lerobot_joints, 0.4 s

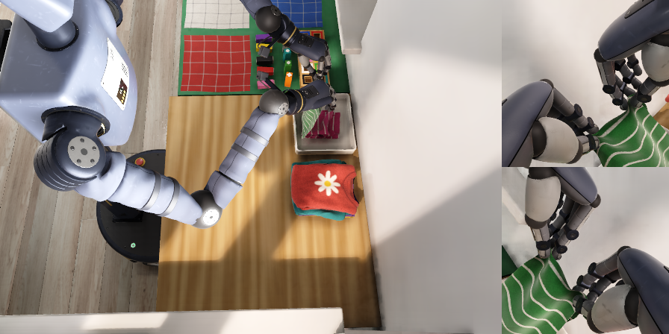R joints 43 9 -51 91 11 -57 28, 628 62 996, 37 14 -92, 79 47 39, 0, tips 19 46 121, 25 59 126, 4 56 125, -13 50 122, -27 52 109. L joints 83 50 -105 102 15 -27 82, 630 141 1005, 35 -25 -90, -84 34 -42, 0, tips 15 -38 126, 22 -51 126, 3 -48 126, -13 -46 122, -28 -49 109. Torso joints 775. Base. Camera 403 -534 1985, 2 37 -93, 100 -3 1
{"right_j1.pos": 42.6, "right_j2.pos": 9.5, "right_j3.pos": -51.0, "right_j4.pos": 91.2, "right_j5.pos": 11.0, "right_j6.pos": -57.0, "right_j7.pos": 27.8, "right_grip.pos": 0, "right_thumb_x.pos": 19.3, "right_thumb_y.pos": 45.6, "right_thumb_z.pos": 121.3, "right_index_x.pos": 24.7, "right_index_y.pos": 58.9, "right_index_z.pos": 126.3, "right_middle_x.pos": 4.1, "right_middle_y.pos": 55.6, "right_middle_z.pos": 125.0, "right_ring_x.pos": -12.7, "right_ring_y.pos": 50.2, "right_ring_z.pos": 121.8, "right_little_x.pos": -27.4, "right_little_y.pos": 52.4, "right_little_z.pos": 109.3, "left_j1.pos": 83.0, "left_j2.pos": 49.9, "left_j3.pos": -105.4, "left_j4.pos": 102.4, "left_j5.pos": 15.2, "left_j6.pos": -26.6, "left_j7.pos": 82.4, "left_grip.pos": 0, "left_thumb_x.pos": 15.4, "left_thumb_y.pos": -37.9, "left_thumb_z.pos": 125.5, "left_index_x.pos": 21.8, "left_index_y.pos": -51.2, "left_index_z.pos": 125.9, "left_middle_x.pos": 2.5, "left_middle_y.pos": -47.8, "left_middle_z.pos": 125.5, "left_ring_x.pos": -12.6, "left_ring_y.pos": -46.5, "left_ring_z.pos": 121.6, "left_little_x.pos": -27.7, "left_little_y.pos": -48.7, "left_little_z.pos": 109.4, "t1.pos": 774.6, "forward.pos": 0.0, "left.pos": 0.0, "turn_left.pos": 0.0}

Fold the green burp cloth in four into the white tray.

{"right_j1.pos": 43.1, "right_j2.pos": 7.5, "right_j3.pos": -51.7, "right_j4.pos": 86.0, "right_j5.pos": 9.0, "right_j6.pos": -52.1, "right_j7.pos": 27.4, "right_grip.pos": 0, "right_thumb_x.pos": 18.9, "right_thumb_y.pos": 67.9, "right_thumb_z.pos": 109.4, "right_index_x.pos": 19.9, "right_index_y.pos": 39.2, "right_index_z.pos": 118.0, "right_middle_x.pos": 4.5, "right_middle_y.pos": 47.8, "right_middle_z.pos": 121.6, "right_ring_x.pos": -12.7, "right_ring_y.pos": 50.2, "right_ring_z.pos": 121.9, "right_little_x.pos": -27.4, "right_little_y.pos": 52.3, "right_little_z.pos": 109.3, "left_j1.pos": 79.0, "left_j2.pos": 49.8, "left_j3.pos": -102.3, "left_j4.pos": 98.3, "left_j5.pos": 10.2, "left_j6.pos": -23.4, "left_j7.pos": 83.3, "left_grip.pos": 0, "left_thumb_x.pos": 18.9, "left_thumb_y.pos": -74.2, "left_thumb_z.pos": 107.2, "left_index_x.pos": 18.8, "left_index_y.pos": -30.8, "left_index_z.pos": 117.1, "left_middle_x.pos": 4.9, "left_middle_y.pos": -38.4, "left_middle_z.pos": 120.2, "left_ring_x.pos": -12.6, "left_ring_y.pos": -46.6, "left_ring_z.pos": 121.7, "left_little_x.pos": -27.6, "left_little_y.pos": -48.7, "left_little_z.pos": 109.4, "t1.pos": 774.6, "forward.pos": 0.1, "left.pos": 0.0, "turn_left.pos": 0.0}
